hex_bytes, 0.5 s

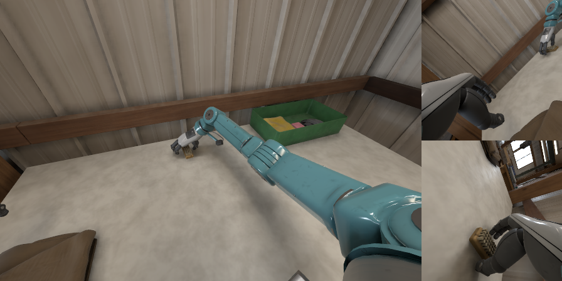R -113 491 559, -19 91 36, -93 -5 -37, 64, tips 15 7 124, 21 87 126, 4 86 125. L -432 333 147, -8 91 40, 19 41 -89, 37, tips 15 -21 124, 21 -73 125, 4 -73 125. Base. Head -32 38. Camera 509, 0 62 79, 100 0 0

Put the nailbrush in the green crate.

8017FE8048008008009707FF8AC80080075680080074C8008008008008008008009BA800800800800800800800800800800800800800800
